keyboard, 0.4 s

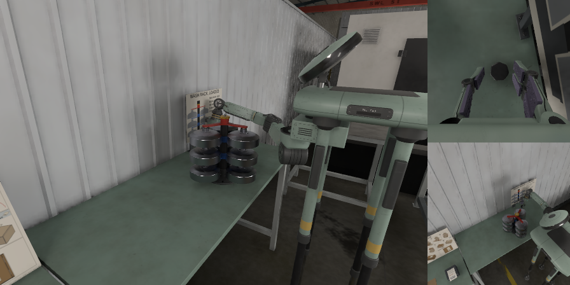R -14 508 1468, -24 94 -24, -69 1 72, 57. Base. Camera 568, 1 33 94, 100 -2 0

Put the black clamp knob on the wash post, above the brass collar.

> a1 f28
